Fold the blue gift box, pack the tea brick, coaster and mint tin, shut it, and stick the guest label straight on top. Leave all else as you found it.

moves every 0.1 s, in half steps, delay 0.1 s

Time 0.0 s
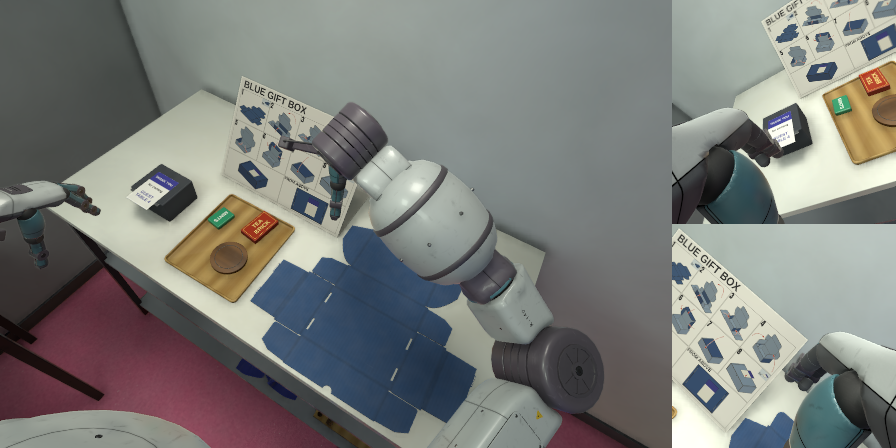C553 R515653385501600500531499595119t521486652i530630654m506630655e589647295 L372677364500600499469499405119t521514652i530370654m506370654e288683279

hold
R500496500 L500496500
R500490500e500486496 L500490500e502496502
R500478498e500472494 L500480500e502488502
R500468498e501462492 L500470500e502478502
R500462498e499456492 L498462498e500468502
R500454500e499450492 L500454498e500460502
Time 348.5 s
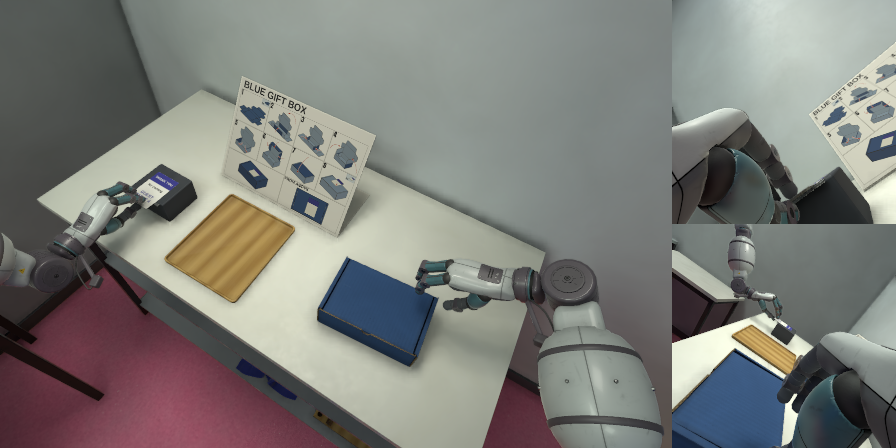C553 R565690343469594515415466541050t521523653i530593654m506593654e591649219 L383706409531553579473585454003t522456653i530433655m506433655e310606314

Lt500494500i500501499
Lt500495498i500506498m500502499
Lt501489496i499510497m500504498
Lt501484494i499514495m501506497
Lt501483494
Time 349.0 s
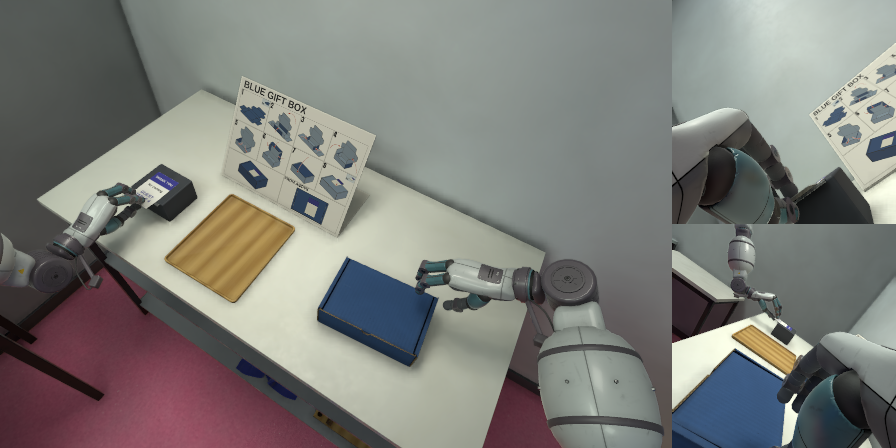C553 R565690343469594515415466541050t521523653i530593654m506593654e591649219 L383705409531553579473585454000t522455654i530435655m505435655e310606313

hold
hold
hold
hold
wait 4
L502494502
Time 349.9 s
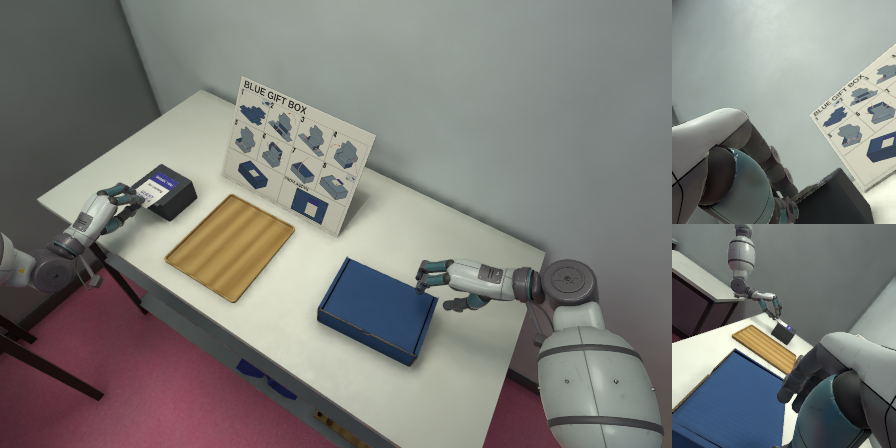C553 R565690343469594515415466541050t521523653i530593654m506593654e591649219 L383705409531552579473585454000t522453653i530436655m506436654e310606314

L504484506
L505472508
L505466510
R500500500 L505462510
L507458513
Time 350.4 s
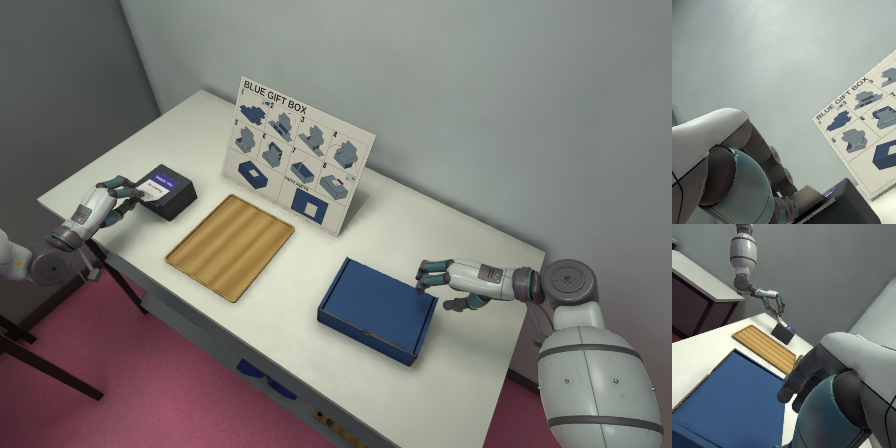C553 R565690343469594515415466541050t521523653i530593654m506593654e591649219 L384699410531553579473585454000t521452653i529437654m506436654e308604312

L509456515
L509456515
L505450512
L509446509
L526452496
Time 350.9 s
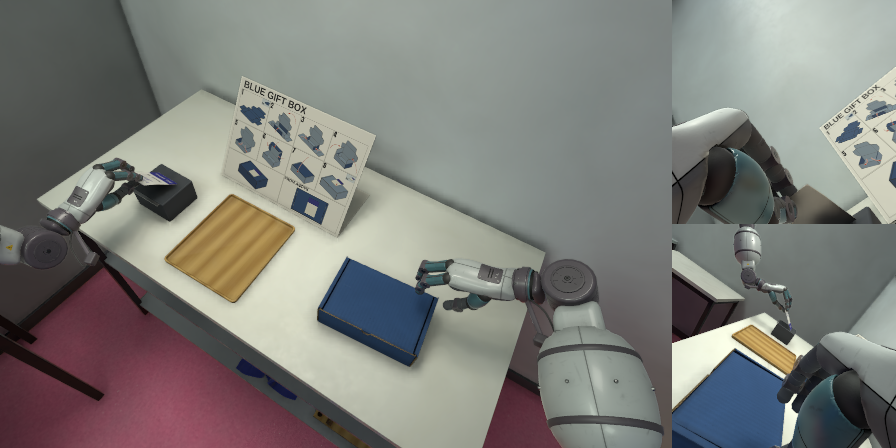C553 R565690343469594515415466541050t521523653i530593654m506593654e591649219 L386687414531553579473585454000t521452653i529437654m506436654e305598309

L547464481
L575482467
L591496460500498500500
L601502455
L602502453
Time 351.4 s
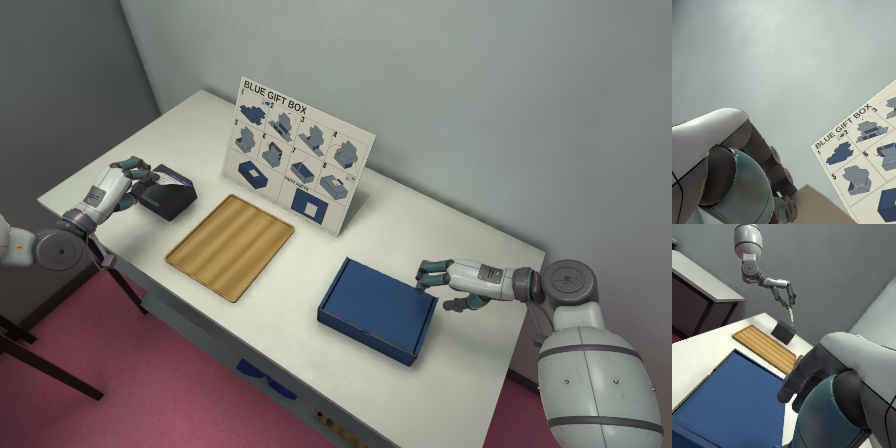C553 R565690343469594515415466541050t521523653i530593654m506593654e591649219 L403681407530553579473584454000t521452653i529437654m506436654e305597309

L600502453
L600502453502498498500t503486495i500510496m500506497e535540539
L602502453e541542543
L604502453500498500500e545544543
L602504453
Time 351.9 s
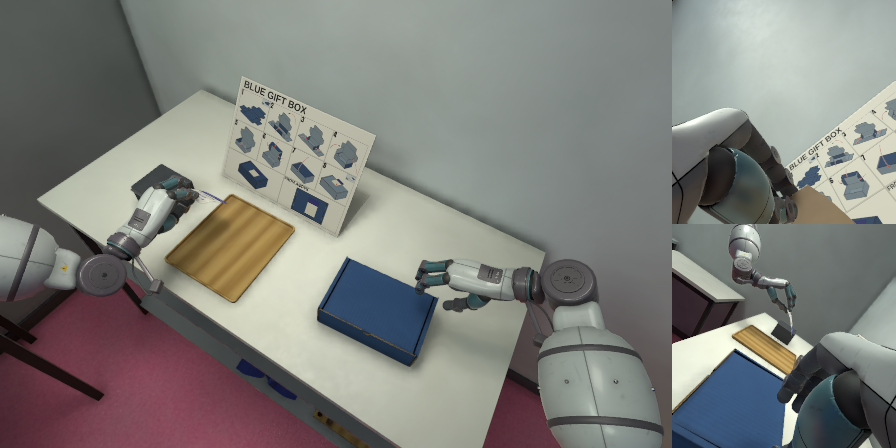C553 R565690343469594515415466541050t521523653i530593654m506593654e591649219 L429681394529552580474585454000t522452653i530437654m506436654e314607318

L602500453
L600502453500500500500
L600502453500498500500e567558541
L602502453e573558541
L602502453500498500500e579558540
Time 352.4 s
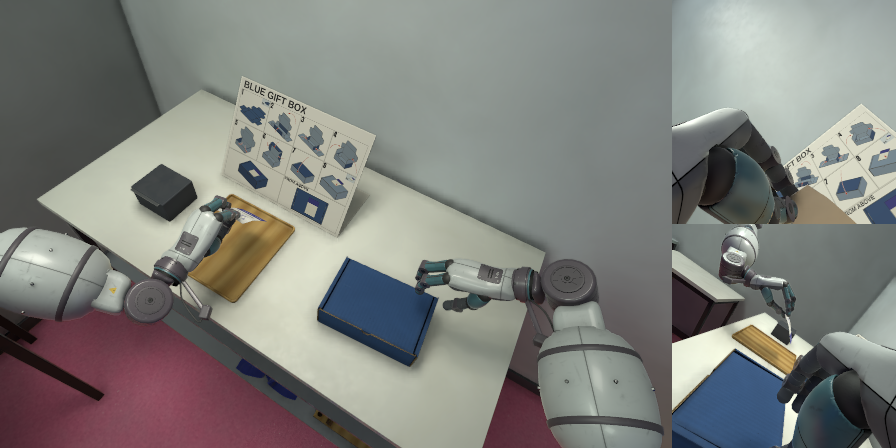C553 R565690343469594515415466541050t521523653i530593654m506593654e591649219 L455682381528552580475585454000t522452653i530437654m506436654e328621328

L600504453e582562534
L602500453e588562532
L602502453500498500500e592560529
L602502453e598560525
L602500453e599556519
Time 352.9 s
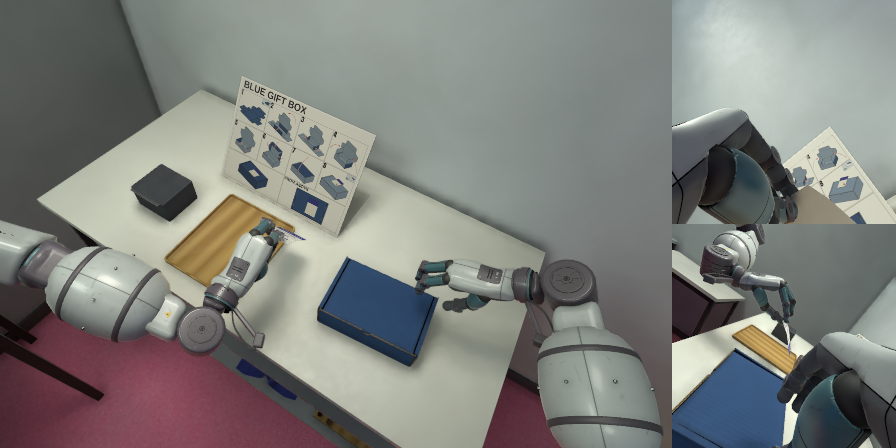C553 R565690343469594515415466541050t521523653i530593654m506593654e591649219 L481682369527553581475585453000t522452653i530437654m506436654e350637337

L600504451500498500500e601556513
L600500453e606552510
L600500453e608550504
L600504451498500500500e608548500
L602502453498498500500e611544494
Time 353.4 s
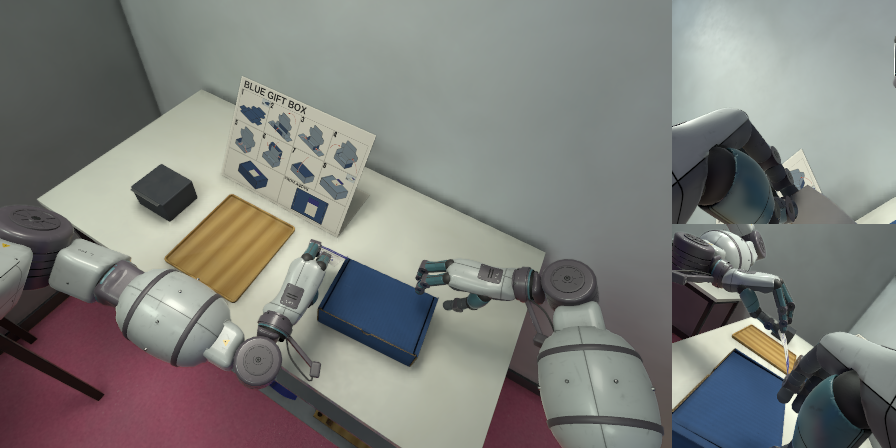C553 R565690343469594515415466541050t521523653i530593654m506593654e591649219 L507683356525552581476585453000t522452653i530437654m506436654e377651340

L602500453e611538490
L602502451e611536484
L600502451500498500500e610532480
L593500457e602526477
L560498472
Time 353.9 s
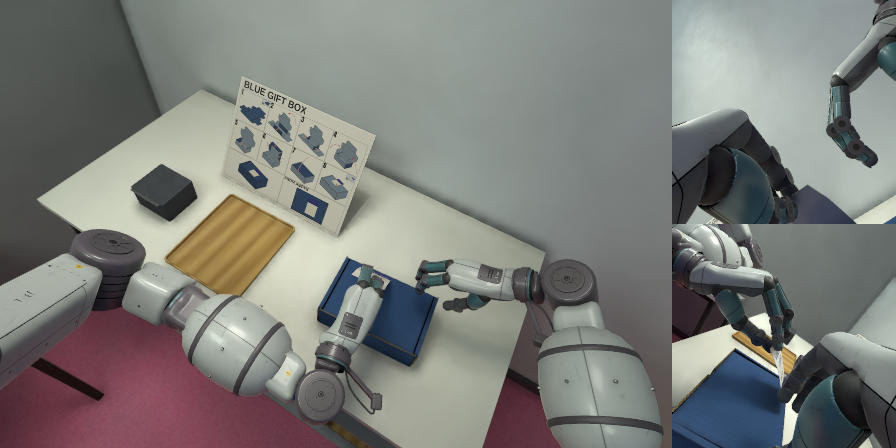C553 R565690343469594515415466541050t521523653i530593654m506593654e591649219 L533683343524553582477585452000t522452653i530437654m506436654e406661336

hold
L498500500
hold
hold
hold
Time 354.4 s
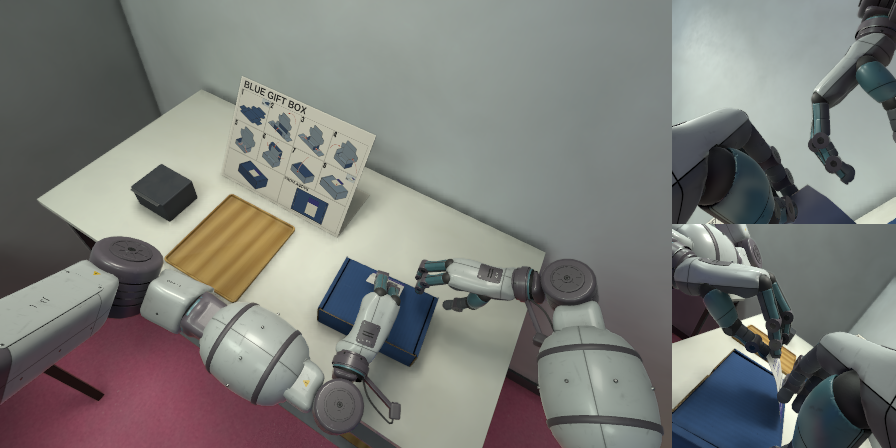C553 R565690343469594515415466541050t521523653i530593654m506593654e591649219 L537683341524553582477585452000t522452653i530437654m506436654e415663334

L500512496
L496524494e491526481
L495532492e484540471
L494530494e488532475
L497524492
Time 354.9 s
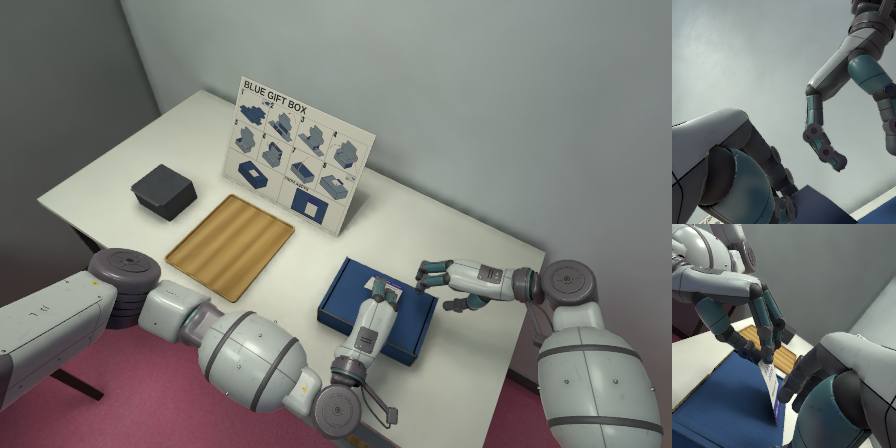C553 R565690343469594515415466541050t521523653i530593654m506593654e591649219 L537688339524553581477584452000t522452653i530437654m506436654e413668331

L495526488
L493530483
L493526483
L493524485
L493524485
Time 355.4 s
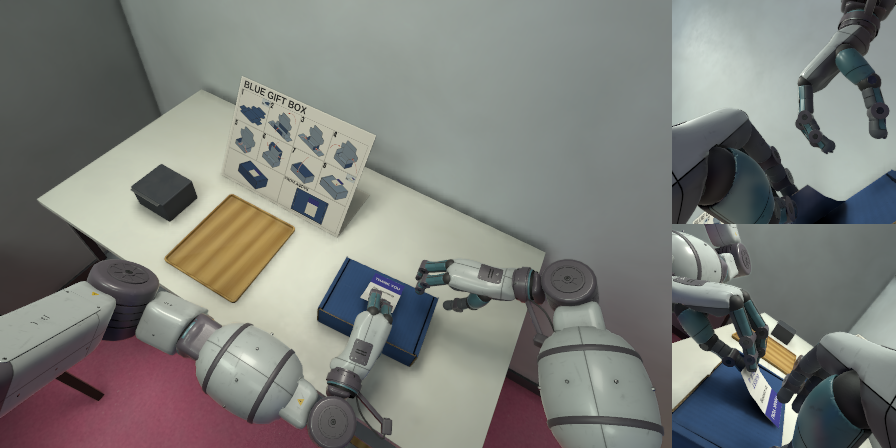C553 R565690343469594515415466541050t521523653i530593654m506593654e591649219 L536694336524553582477585452000t522452653i530437654m506436654e412672327

L495516492
hold
hold
hold
R461506519
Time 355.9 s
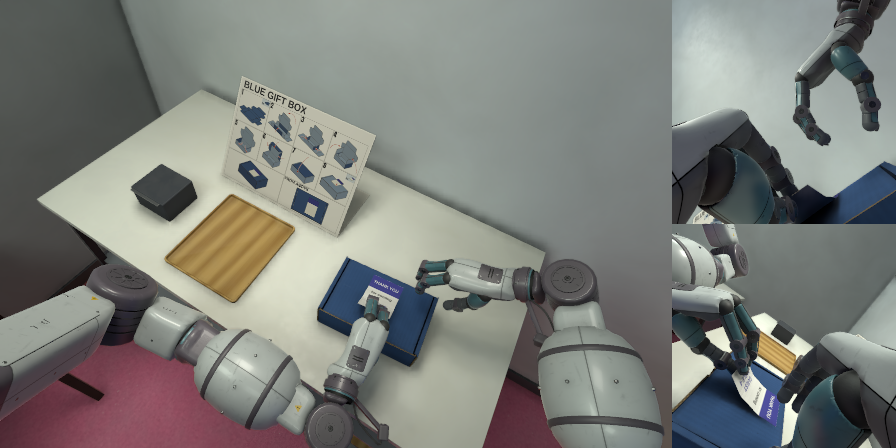C553 R565690343469594515415466541050t521523653i530593654m506593654e591649219 L535697335524553582477585452000t522452653i530437654m506436654e411674325

R421512538
R396516549e471518542
R400514549e473514542
R407514545e471514542
R415520538
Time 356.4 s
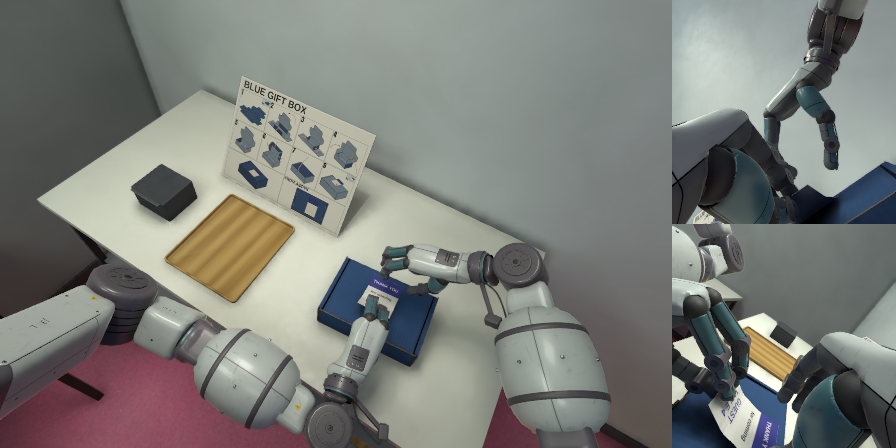C553 R545693353469594515415466540050t521523653i530593654m506593654e586652226 L535697335524553582477585452000t522452653i530437654m506436654e411674325

R446526524
R477536510500502500500
R498528502
R502510500
Lt504486495i499509496m500507496
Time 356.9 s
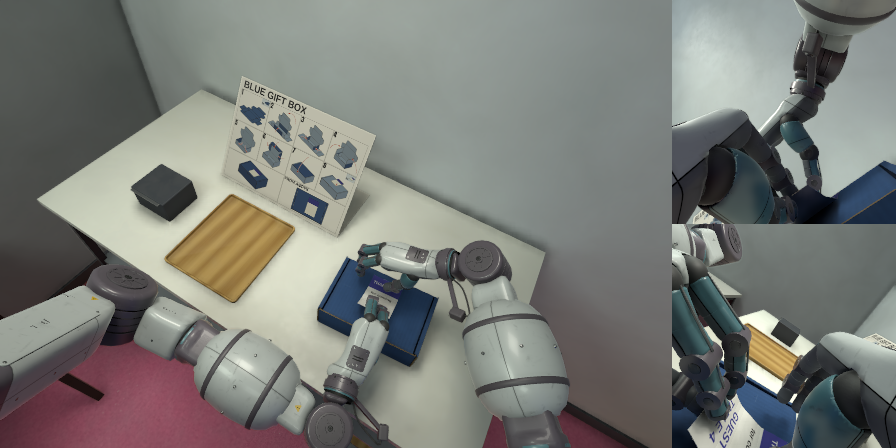C553 R535699358469594515415466541050t521523653i530593654m506593654e580656232 L535697335524553581477585452000t522452653i530437654m506436654e411674325

hold
hold
hold
R500504500
R500510500
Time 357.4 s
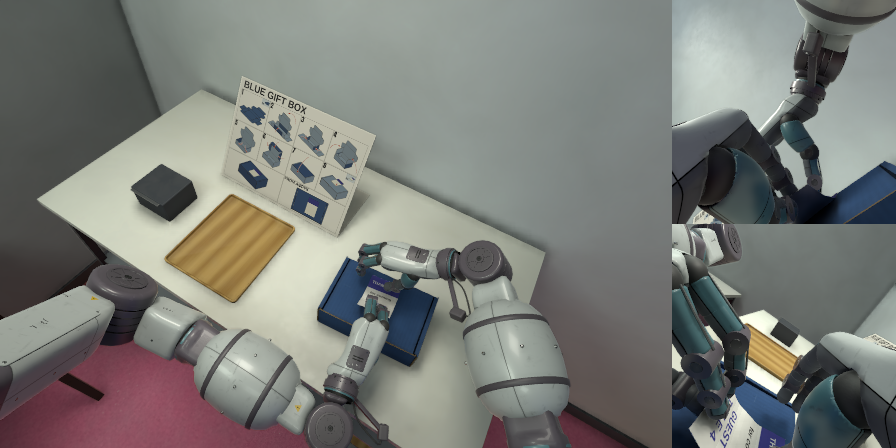C553 R535699358469594515415466541050t521523653i530593654m506593654e580656232 L535697335524553581477585452000t522452652i530436654m505437654e411674325

R500514500
R500516500
R498516500
R498516500
Rt500497500
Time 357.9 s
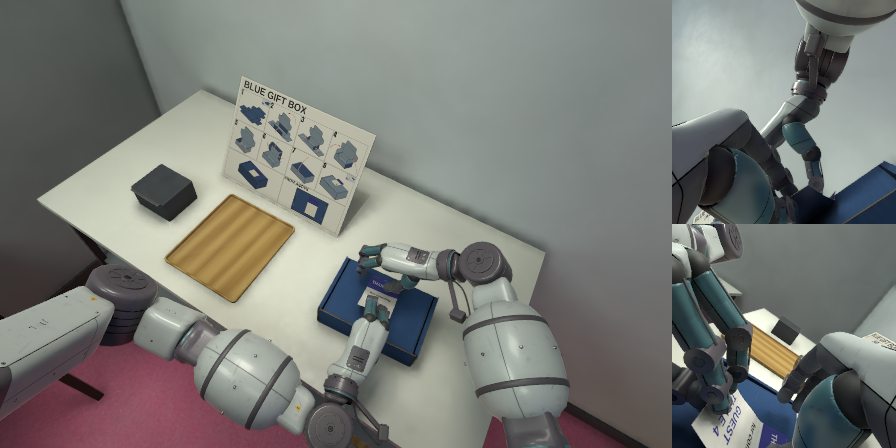C553 R536700358470594515415467541047t521525653i530593654m506593654e580656232 L535697334524553582477585452000t522452652i530436654m505436654e411674325

Rt500496500
Rt500495501
R496514502t500494501
Rt500493501
Rt500493501 Lt501493498i499505498m501503498
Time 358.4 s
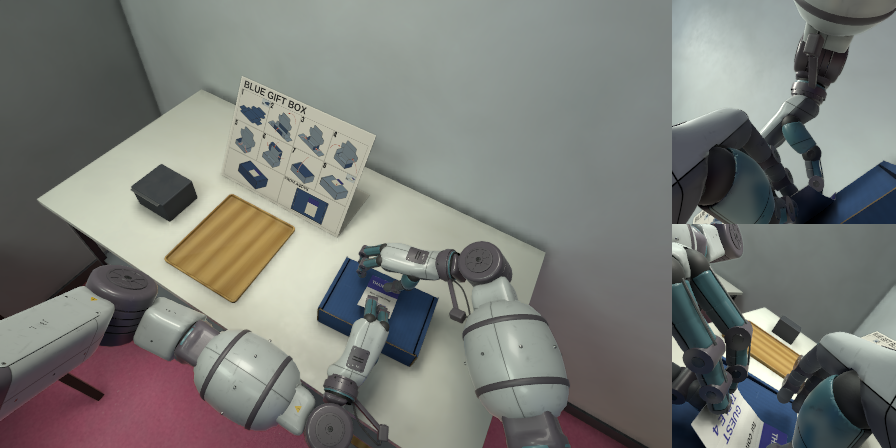C553 R536700358471594514415467541047t522526652i530593654m506593654e580656232 L535697334524553582477585452000t522452652i530436654m505436654e411674325

L502496502498500500500t499500500i500501500m500501500
Rt499492501 L502496502498500502500t500501500i500499500m500499500
Rt499492501 L500494502498500502500e504492506
Rt499491502 L500496502496500502500t500501500i500499500m500499500
L502494502i500498500m500498500
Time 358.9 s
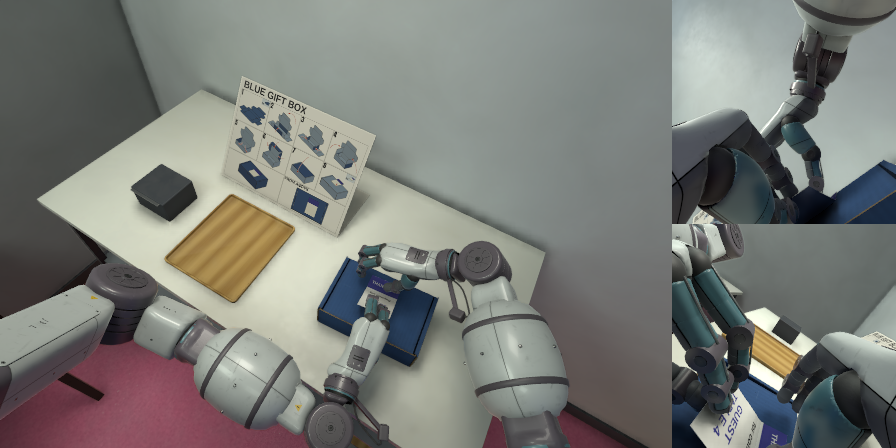C553 R536700358471594514415467541048t522525652i530593654m506593654e580656232 L535696335523554581476584451000t522454653i530435654m505435654e411673326

Rt499491502 L502496502492500503500t500505500i500495500m500495500
L504494506485500507500t499509500i500490500m500489500
Rt499490501 L505492510477500508500t499510499
L505494510475500510500t499509500i500493501
L505496510475500512500e501488512
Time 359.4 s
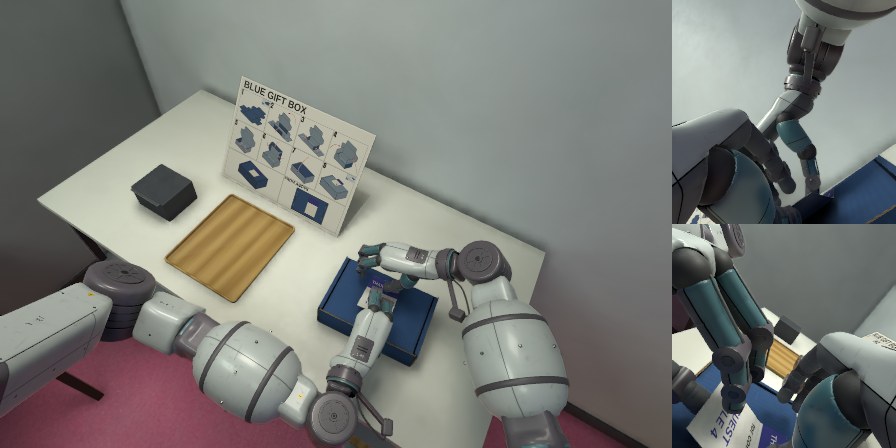C553 R536700358471594514415467541048t522524654i530593654m506593654e580656232 L535695335520565573472576441018t522464653i530426654m505425654e411672327

L503496508475500512500t499503500i500499500
Rt499489500 L503494508475500510500t499501500
L503496508477500510500t499500500
L503494508477500510500t499499500m501500500
Rt499489500 L504496506477500510500t498498500e507490509
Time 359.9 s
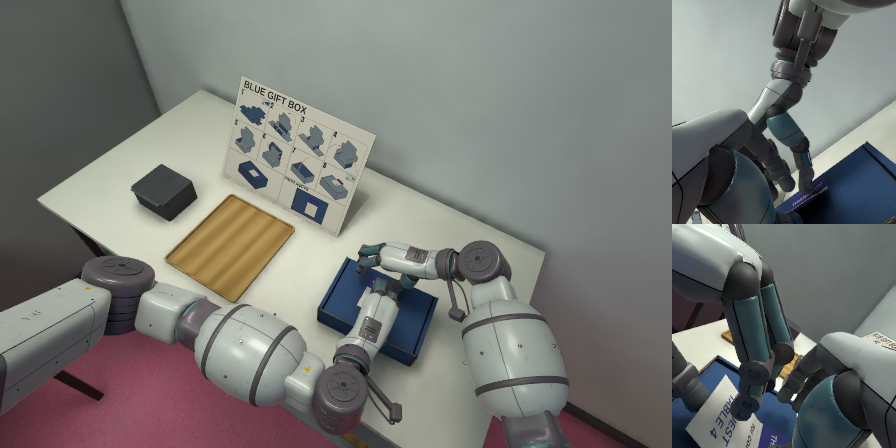C553 R536700358471594514415467541049t522524653i530593654m506593654e580656232 L536695337512580558464558427022t522467653i530424655m505424654e411670329

L502496502477500510500
L500496498477500510500t498498500
Rt499489501 L497494492481500509500t499499500
L493494485t501497500
Rt499488501 L491494481
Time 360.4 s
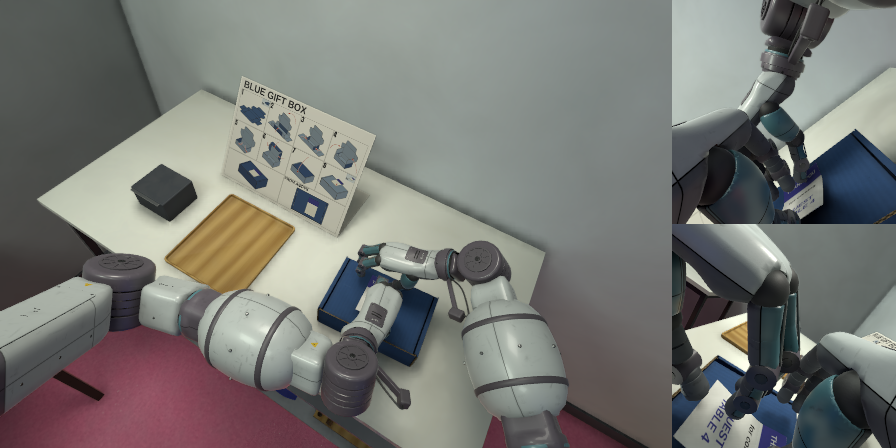C553 R535700358470594515415467541049t522523653i530593654m506593654e580656232 L535694335505590543460541418019t520464653i530424655m506424654e413669330

L489494479t501497500
L477492486498506500500e473494508
L454488499496514498500e430480521
L429484515496524496500e384464528
L412482524494530494500e348450529
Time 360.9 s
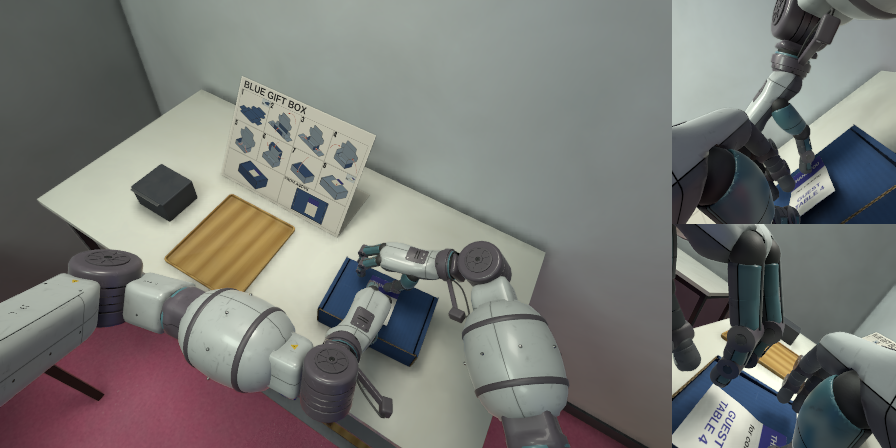C553 R536700358470594515415467541049t522523653i530593654m506593654e580656232 L528692332509591541455540420016t521461653i530424655m506424654e406668331

L404482529493534491500e323446513
Rt498488501 L400482531493538491500e309458482
L398482531493538491500e305462456
L396482531493538491500e311452444
L416482526494532494500e351448451
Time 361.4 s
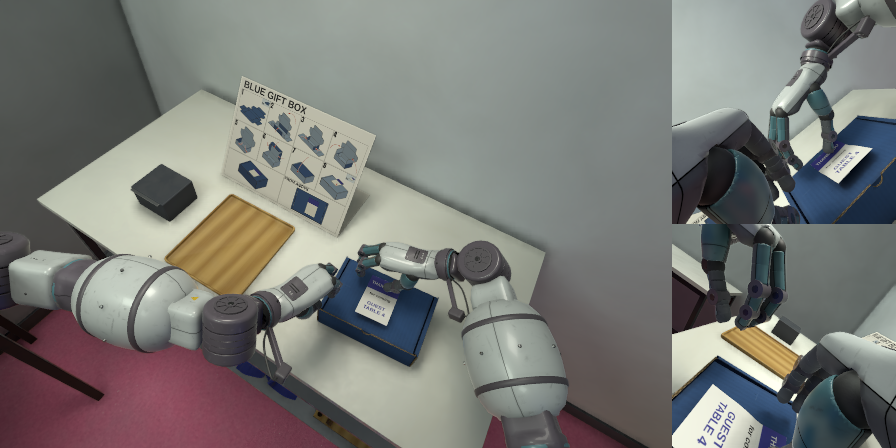C553 R535700358470594515415467541050t521523653i530593654m506593654e580656232 L503687338526592530435540435016t521460653i530424655m506424654e363657331

Rt498488501 L455490515498518496500e420468472
L489498507
hold
Rt499489501 L504502504
hold
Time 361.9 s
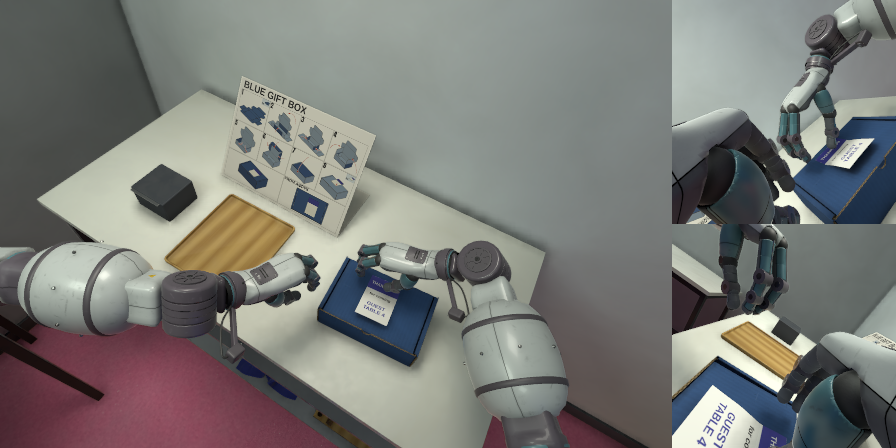C553 R535700358470594515415467541049t521523653i530593654m506593654e580657232 L495685340531591526429541442016t521460653i530424655m506424654e343650325

hold
L500502504
hold
L502502504
hold
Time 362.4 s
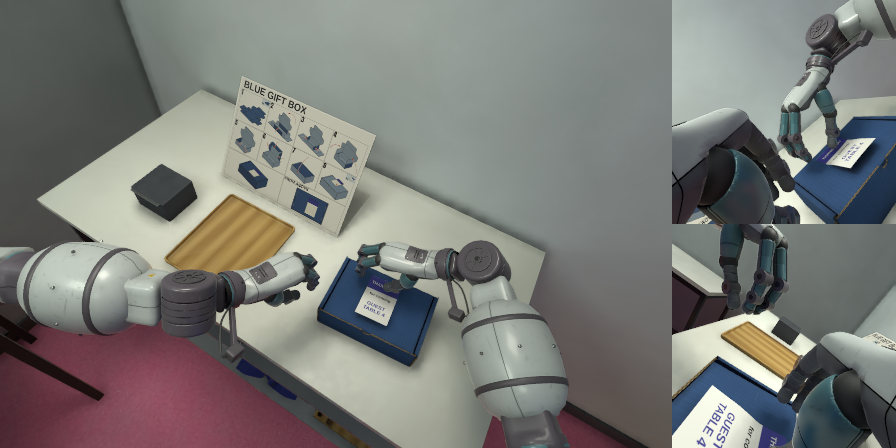C553 R535700358470594515415467541050t521523654i530593654m506593654e580656232 L495685341531591526429541442016t521460653i530424655m506424654e343650325

hold
R498492500502498504500
R494484496t499488500
R487484479502498504500
R481492461502498504500t501506499
R481504459t501510499
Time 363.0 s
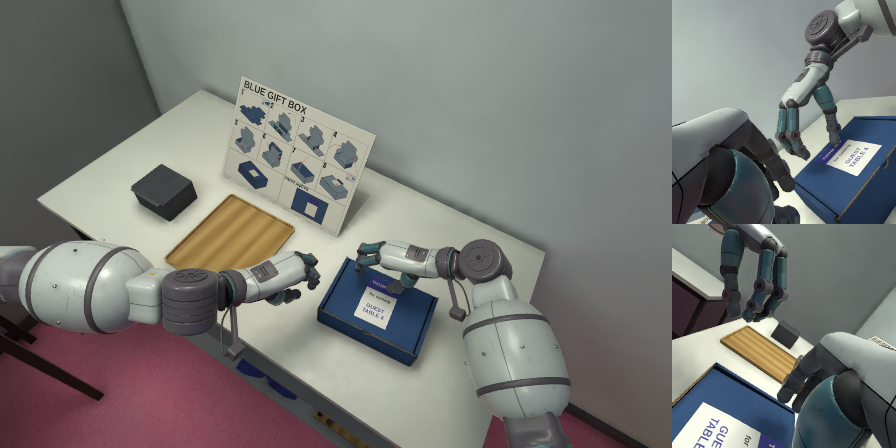C553 R534697356469594515415466540061t520512654i530593654m506593654e581657230 L495685341531591526429541442016t521460653i530424655m506424654e343650325

R484514469t501510499
R491526483t501506500
R496530496
R500522500
hold
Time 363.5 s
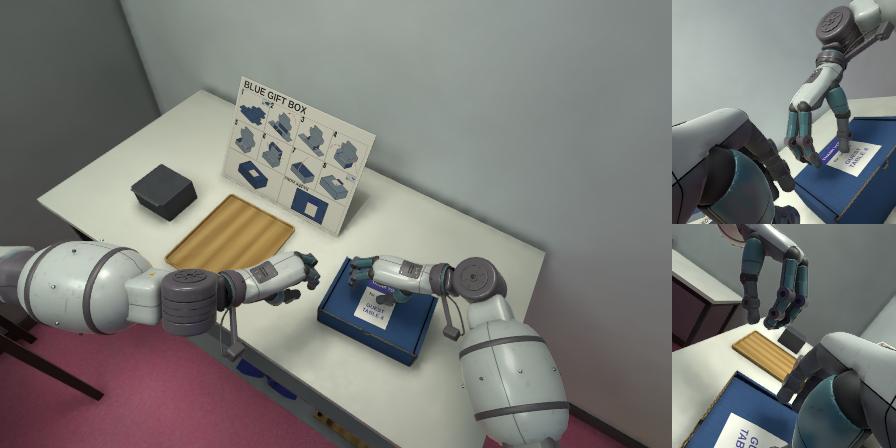C553 R531700350468593515416464540049t522523653i530593654m506593654e581660224 L495684341531591526429541442016t521460653i530424655m506424654e343650325

Rt499498500
hold
R496512502t499496500
hold
R496510500t499496501
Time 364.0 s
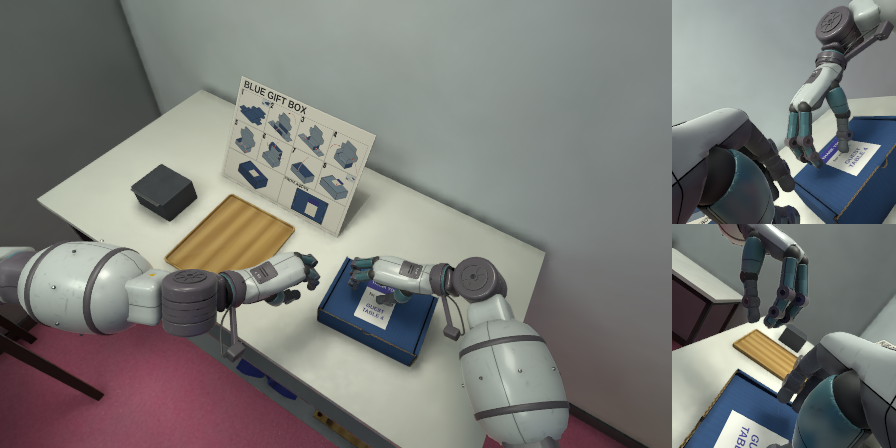C553 R531700349468594515415465540048t522525653i530593654m506593654e581660224 L495685341531591526429541442016t521460653i530424655m506424654e343650325

R496496498t499496501e506496496
R494480494t499496501
R490478477t500496501
R483486461t501500500
R483506459t501502499
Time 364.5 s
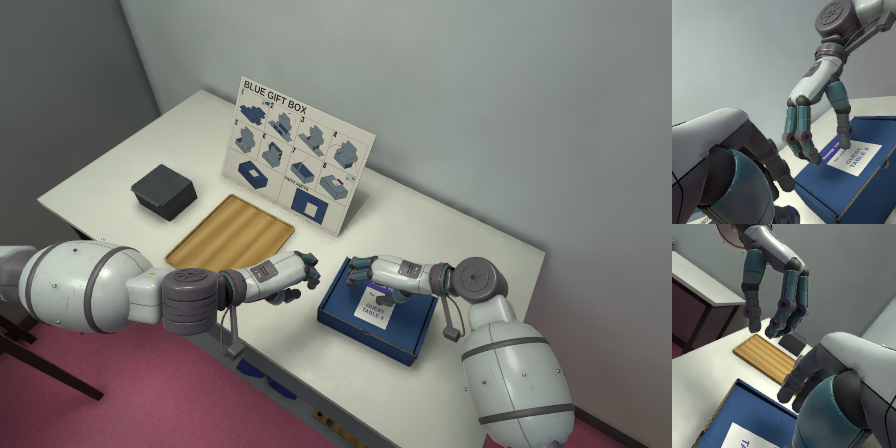C553 R529697347468594515415465540053t520520654i530593654m506593654e583659222 L495685341531591526429541442016t521460653i530424655m506424654e343650325

R486516471500500500500t501503499
R493526485
R496530494
R500520500
Rt500499501
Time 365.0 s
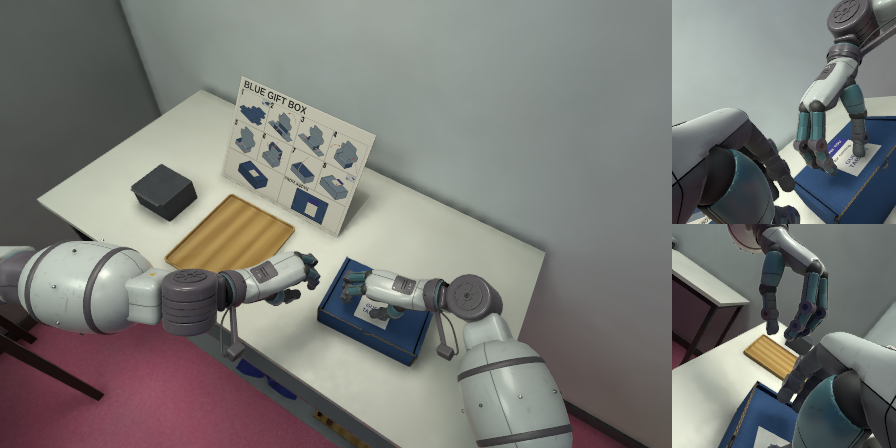C553 R527701341468594515415465540048t522524652i530593654m506593654e584661216 L495685341531591526429541442016t521460653i530424655m506424654e343650325

R498512500
Rt500497501
Rt500496501
Rt500495501
R498506500t500493501i500501500m500502500 L500500502t500503500i500497500m500497500
R500474498t500488501i500505500m500506500 L495498508t500506500i500493500m500494500
R511442493500502502500t500483500i500508500m500509500e521474491 L489496513t500509500i500490500m500490500
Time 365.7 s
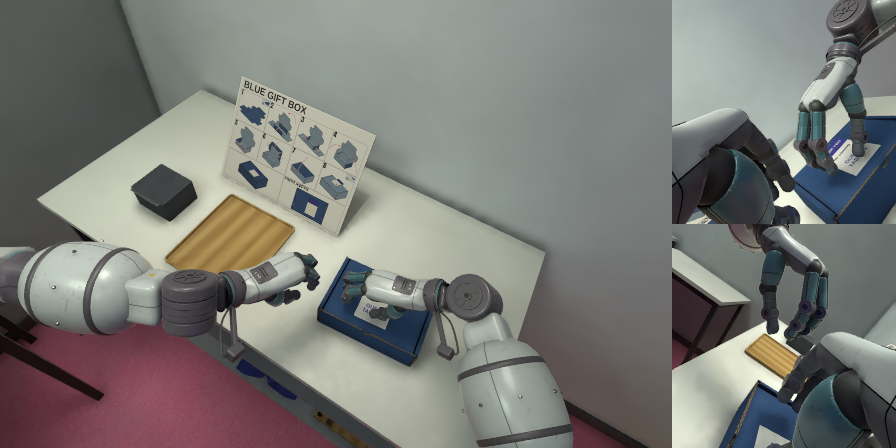C553 R527701341469594515415465540048t521525653i530594654m506593654e584661216 L495685341531591526429541442017t521461653i530424655m506423654e343650325

R541434483500506498500t500486500i500511500m500511500 L487492515t500511500i500489500m500489500
R568456471496508496500i500511500m500510500 L485494513t500511500i500489500m500489500
R587480462494510494500 L485500511t500508500
R593482463494512494500t500499500 L487496515
R595484463495512492500e534464448 L487494517
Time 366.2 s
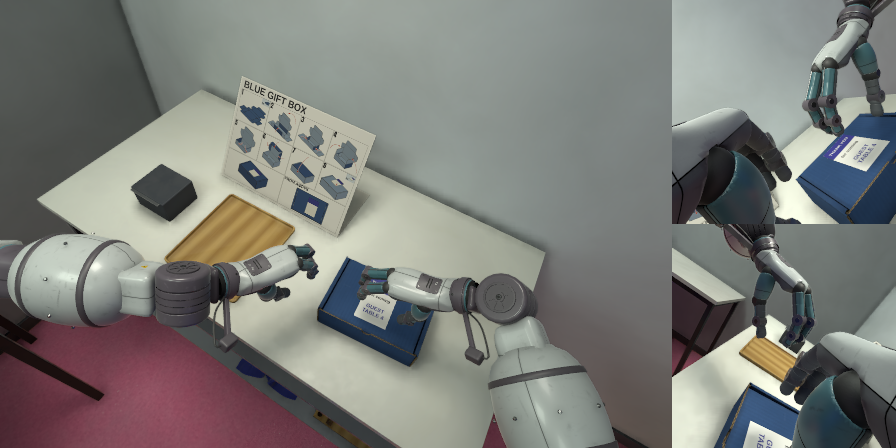C553 R539689335472595515417469545080t521507653i530607654m506607654e591654209 L491684344531591526429541442046t521475653i530409655m506409654e339646325

R593486463495512492500e531462452 L485496515m500499500
R595484465495512492500e529464454 L485496513
R587486466495510492500e523468460 L487496513
R556494476496506496500 L491500507
R521496491
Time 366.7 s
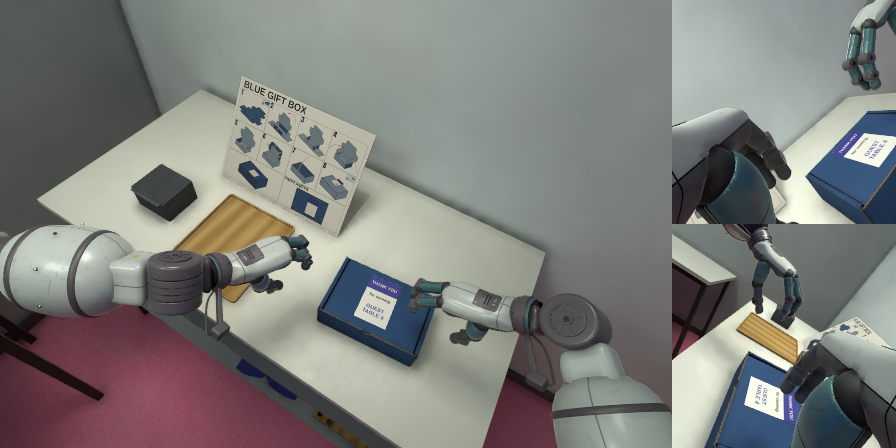C553 R564685326481597513420477555081t521507653i530608654m506608654e599645196 L488682348531591526429540442049t521477653i530407655m506407654e336642325

hold
hold
hold
L500500500
hold
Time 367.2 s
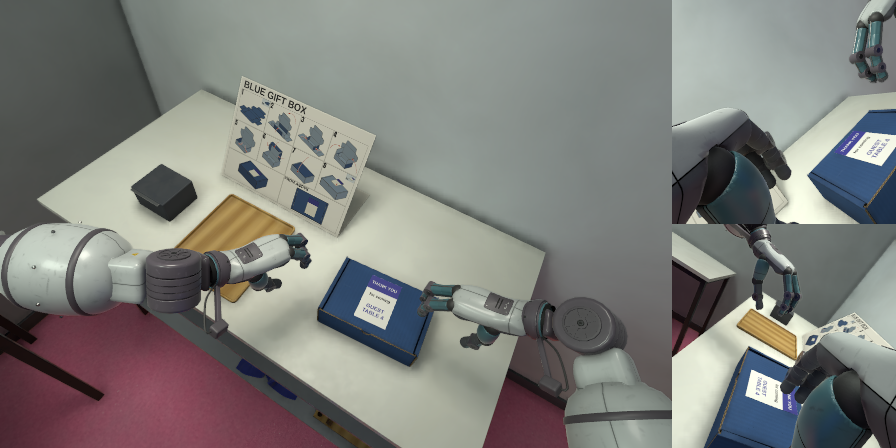C553 R566685325481597513420477556081t521507653i530608654m506608654e599644195 L487682349531591526429541442049t521477653i530407655m506407654e335641325

R502504500 L502500498
hold
R500502500
hold
hold
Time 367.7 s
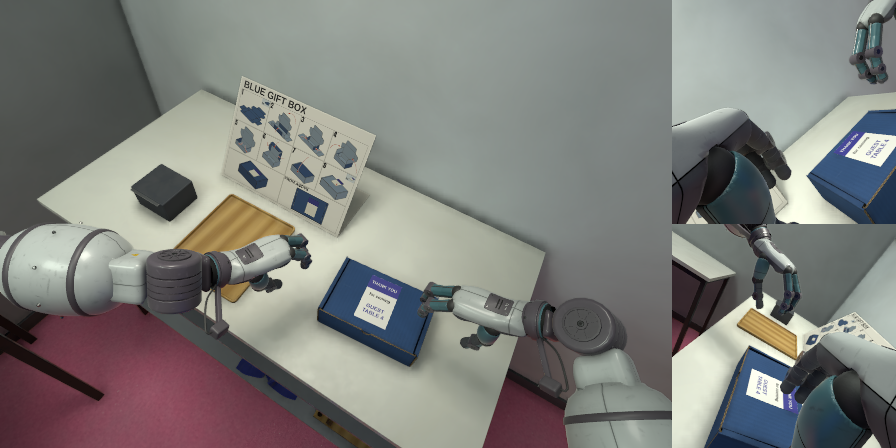C553 R566685324481597513420477556081t521507653i530608654m506608654e599644195 L488682348531591526429541442049t521477653i530407655m506407654e335641325

R476506528502498502500
R452514559504494504500
R436518578504492506500
R438516578504492504500
R438514576504492504500e468518578
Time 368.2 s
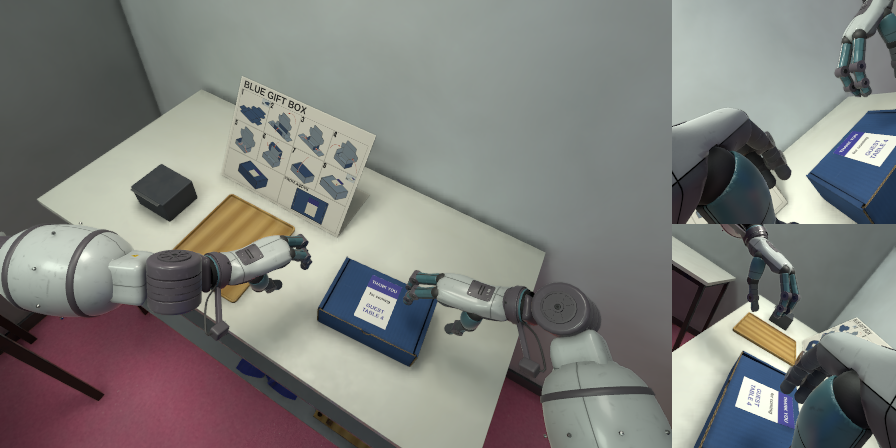C553 R559687334478597514419474553081t521507653i530608654m506608654e595648205 L488682348531591526429540442049t521477653i530407655m506407654e335641325

R439514572504494504500e467514576
R441514572506494506500e463516574
R441514572506494506500
R445520566504494504500
R452522557504494504500
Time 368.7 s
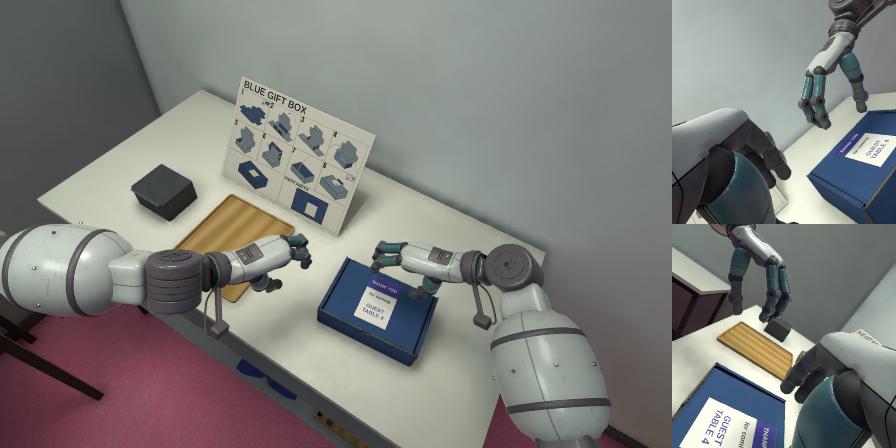C553 R543691353472595515417468547081t521507653i530608654m506608654e586653226 L488682348531591526429540442049t521477653i530407655m506407654e336641325

R472528534
R489532513
R500524500
hold
hold
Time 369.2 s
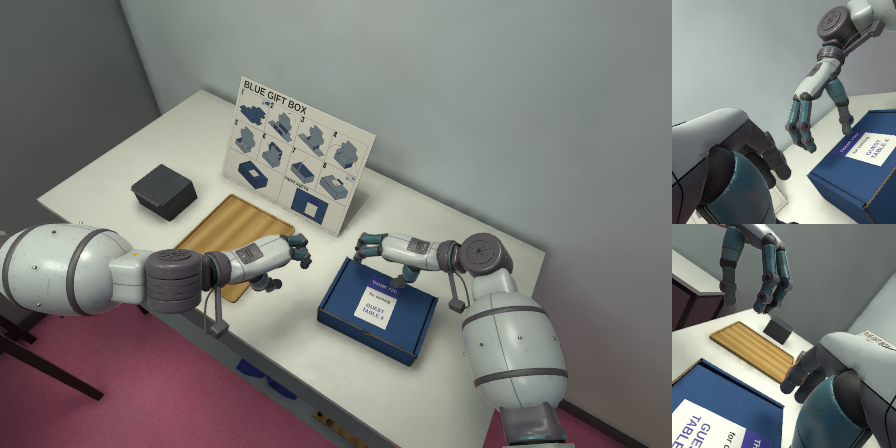C553 R536697362470594516417466544081t521507653i530608654m506608654e579656234 L488682348531591526429540442049t521477653i530407655m506407654e335641325

hold
R500502500
R502506500
R502512500
R500514500
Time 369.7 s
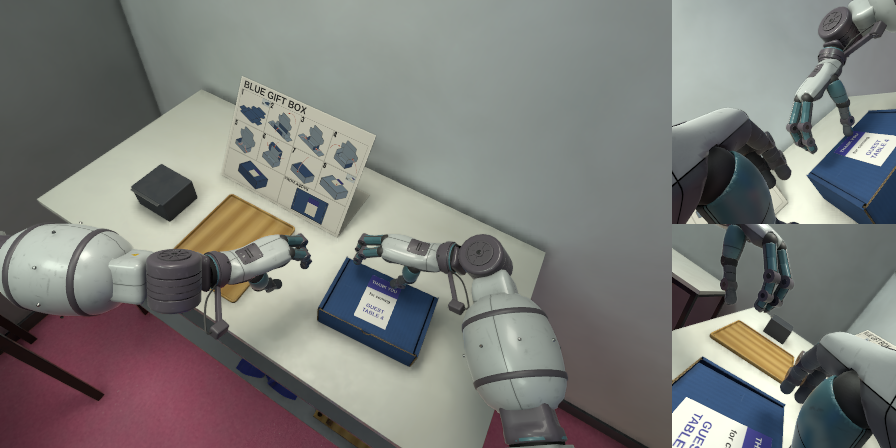C553 R536698362470594516417466544081t521507653i530608654m506608654e579656234 L488682348531591526429541442049t521477653i530407655m506407654e335641325

R500516500
R498518500
Rt501499500
hold
hold
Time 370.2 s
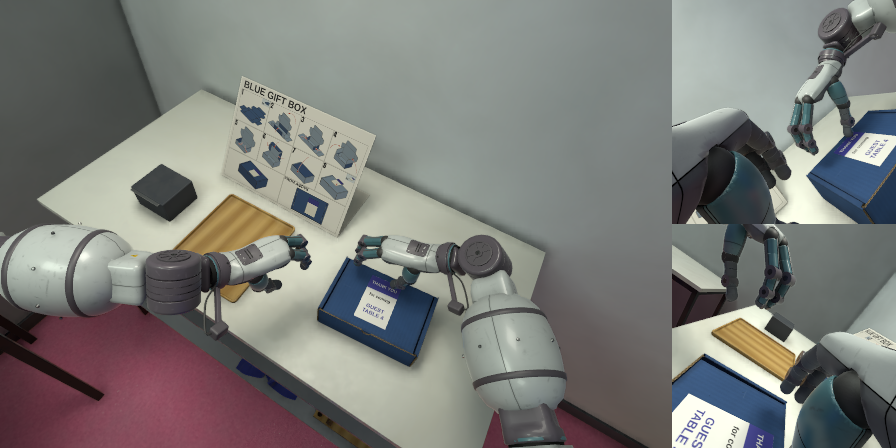C553 R536699361471595515416467544079t520509653i530608654m506608654e579656234 L488682348531591526429541442049t521477653i530407655m506407654e335641325

hold
R504472498504500506500
R511446491
R534440474
R554464452500502502500
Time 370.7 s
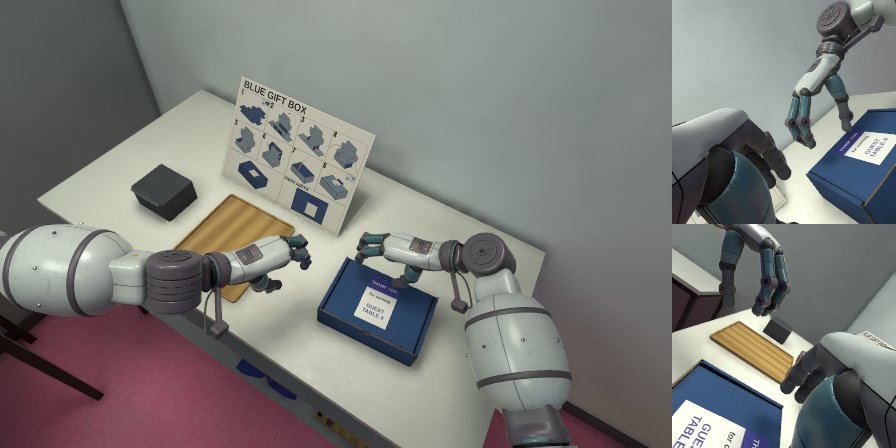C553 R537694361470594516417466544080t522508653i530608654m506608654e581655233 L488683349531591526429540442049t521477653i530407655m506407654e335641325

R571484437498504498500e540484439
R577486435496504496500e543478437
R579488435496504496500e538478439 L500500500
R577490437496502498500e534482438
R575488437496502496500e532480440
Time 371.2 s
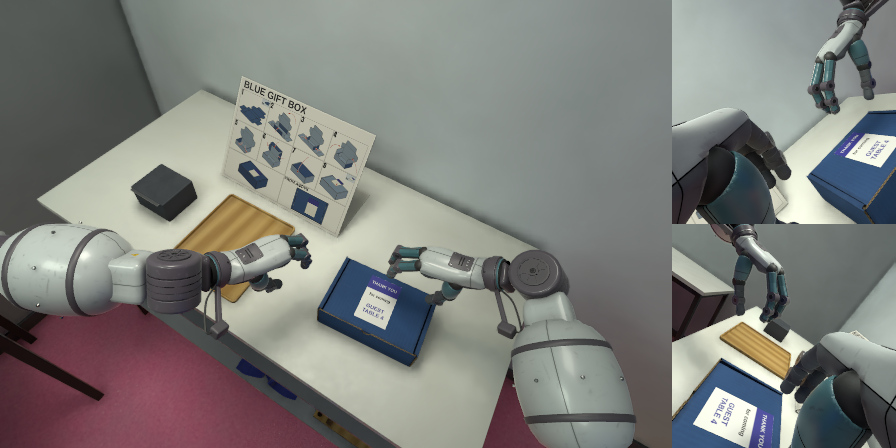C553 R557687344473595516418469547080t522508653i530608654m506608654e592650215 L488682348531591526429541442049t521477653i530407655m506407654e335641325

R577488437496504496500e530478440
R577488435496504496500e526476440
R573490439496502496500e524478446
R547494461e514484467
Re505494488
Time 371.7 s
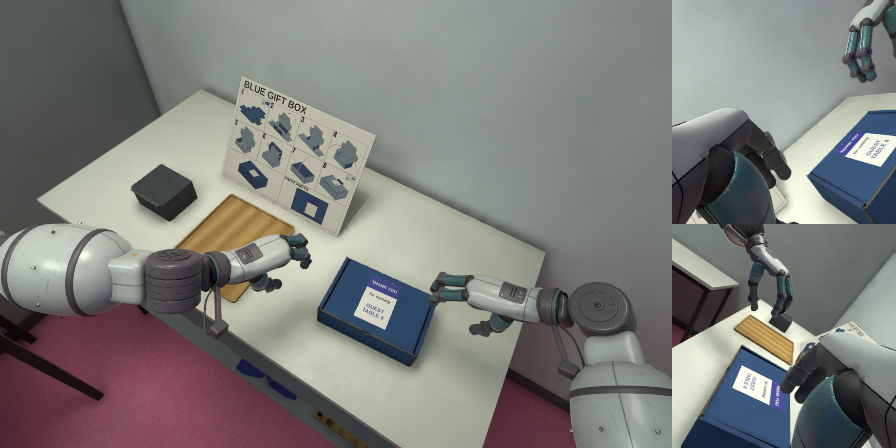C553 R574684329477596515418473550080t522508653i530608654m506608654e597645202 L488682348531591526429541442049t521477653i530407655m506407654e335641325

R500500502498500500500
hold
hold
hold
hold
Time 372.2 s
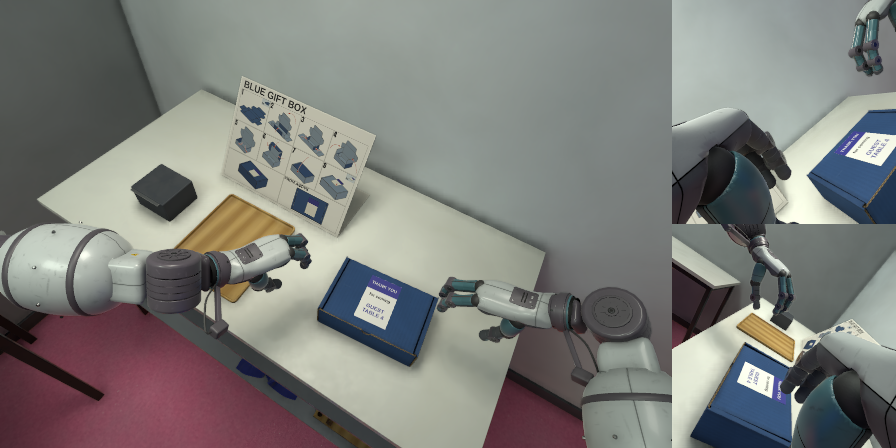C553 R576684328477596514418474550080t522508653i530608654m506608654e598644201 L488682349531591526429541442049t521477653i530407655m506407654e335641325

hold
hold
hold
hold
hold
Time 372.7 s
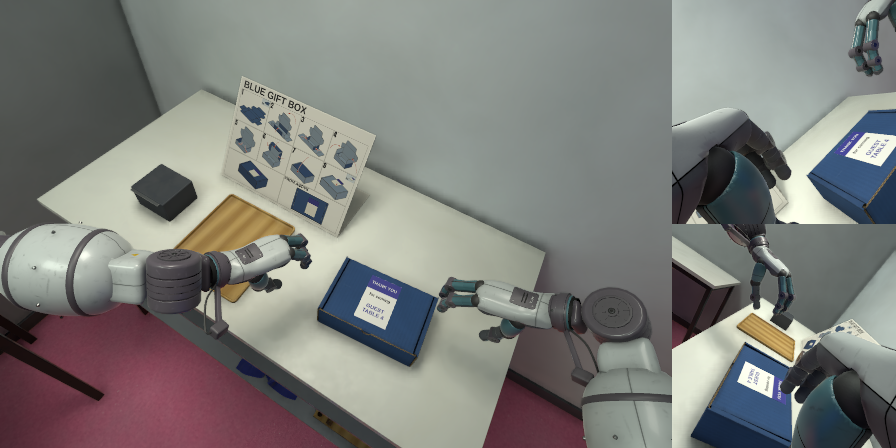C553 R577684328477596513418474550080t522508653i530608654m506608654e598644201 L488682348531591526429541442049t521477653i530407655m506407654e335641325

hold
hold
hold
hold
hold
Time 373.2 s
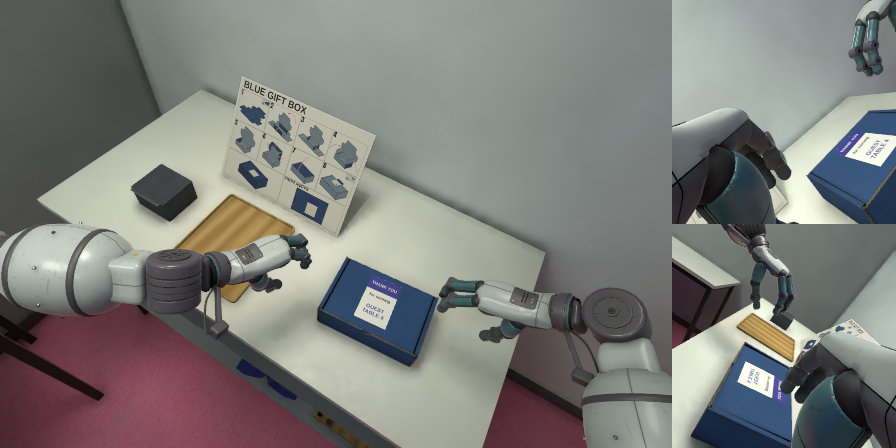C553 R577684328477596514418474550080t522508653i530608654m506608654e598644201 L488682348531591526429541442049t521477653i530407655m506407654e335641325

done
